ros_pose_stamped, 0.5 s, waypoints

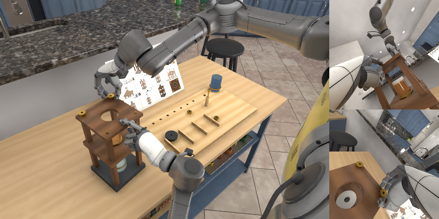R 716 10 322, -1 -2 -100, 98 21 -1, 31, tips 15 28 134, 26 75 135, 7 75 135, -11 44 68. L 569 90 250, 87 6 -49, -49 -4 -87, 0, tips 27 -85 102, 31 -119 131, 5 -44 70, -11 -40 63. Base. Camera 186 463 836, 42 -64 -65, -83 -56 2
right_pose: {position: {x: 0.7159, y: 0.0097, z: 0.3220}, orientation: {x: 0.627, y: 0.779, z: -0.009, w: 0.003}}
right_gripper: {position: 0.0310}
right_thumb: {thumb_x: 0.0148, thumb_y: 0.0278, thumb_z: 0.1338}
right_index: {index_x: 0.0258, index_y: 0.0748, index_z: 0.1353}
right_middle: {middle_x: 0.0070, middle_y: 0.0752, middle_z: 0.1348}
right_ring: {ring_x: -0.0107, ring_y: 0.0440, ring_z: 0.0681}
left_pose: {position: {x: 0.5690, y: 0.0902, z: 0.2504}, orientation: {x: -0.632, y: 0.587, z: -0.348, w: 0.367}}
left_gripper: {position: 0.0000}
left_thumb: {thumb_x: 0.0272, thumb_y: -0.0851, thumb_z: 0.1016}
left_index: {index_x: 0.0314, index_y: -0.1189, index_z: 0.1307}
left_middle: {middle_x: 0.0054, middle_y: -0.0435, middle_z: 0.0700}
left_ring: {ring_x: -0.0108, ring_y: -0.0403, ring_z: 0.0633}
base: {forward: 0.0000, left: 0.0000, turn_left: 0.000}

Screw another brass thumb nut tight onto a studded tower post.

right_pose: {position: {x: 0.7181, y: 0.0086, z: 0.3201}, orientation: {x: 0.368, y: 0.930, z: 0.001, w: 0.001}}
right_gripper: {position: 0.0163}
right_thumb: {thumb_x: 0.0159, thumb_y: 0.0384, thumb_z: 0.1325}
right_index: {index_x: 0.0253, index_y: 0.0659, index_z: 0.1343}
right_middle: {middle_x: 0.0069, middle_y: 0.0678, middle_z: 0.1339}
right_ring: {ring_x: -0.0107, ring_y: 0.0434, ring_z: 0.0710}
left_pose: {position: {x: 0.5697, y: 0.0909, z: 0.2453}, orientation: {x: -0.634, y: 0.592, z: -0.339, w: 0.365}}
left_thumb: {thumb_x: 0.0275, thumb_y: -0.0852, thumb_z: 0.1019}
left_index: {index_x: 0.0297, index_y: -0.0991, index_z: 0.1357}
left_middle: {middle_x: 0.0055, middle_y: -0.0434, middle_z: 0.0688}
left_ring: {ring_x: -0.0108, ring_y: -0.0403, ring_z: 0.0637}
base: {forward: -0.0001, left: 0.0000, turn_left: -0.001}
